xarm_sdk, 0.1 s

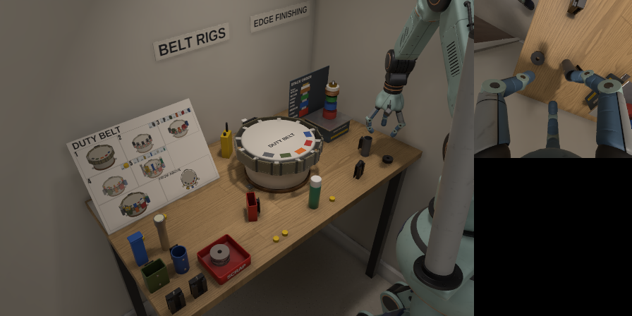R 371 -255 127, 2 0 -100, 100 4 2, 66, tips 0 -41 146, 35 20 146, -36 21 147. Camera -252 790 832, 67 -45 -59, -58 -81 -4
arm.set_servo_cartesian([371.3, -254.7, 126.9, 178.7, -0.1, 92.2])
arm.set_gripper_position(394)
arm.move_thumb(0.0, -40.9, 146.4)
arm.move_index(35.1, 20.3, 146.2)
arm.move_middle(-35.9, 20.6, 146.9)

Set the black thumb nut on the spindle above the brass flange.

arm.set_servo_cartesian([338.9, -257.3, 92.0, 179.5, -0.2, 92.2])
arm.move_thumb(0.0, -40.7, 146.5)
arm.move_index(35.2, 20.3, 146.1)
arm.move_middle(-36.0, 20.8, 146.9)
